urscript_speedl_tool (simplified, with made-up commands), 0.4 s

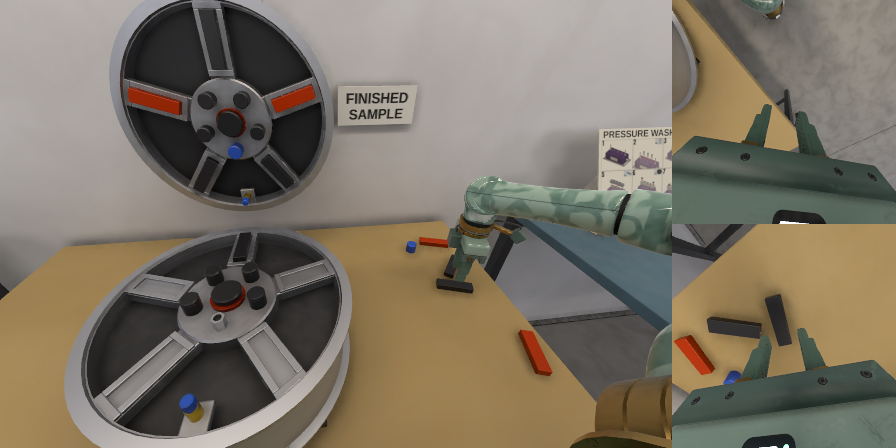R 310 457 469, 0 100 0, -20 0 -98, 38. L -503 259 -78, 0 100 0, -67 0 -74, 35. Base. Head -32 34. Camera 528, 0 56 83, 100 0 0

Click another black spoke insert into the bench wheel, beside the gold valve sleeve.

right: speedl(in_tool([0.005, -0.009, 0.032, 0.00, 0.00, 0.00]), a=5)
right: rq_move(167)
left: speedl(in_tool([0.000, 0.000, 0.000, 0.00, 0.00, 0.00]), a=5)
left: rq_move(174)
set_base([0.000, 0.000, 0.000])
set_head([0.00, 0.00])
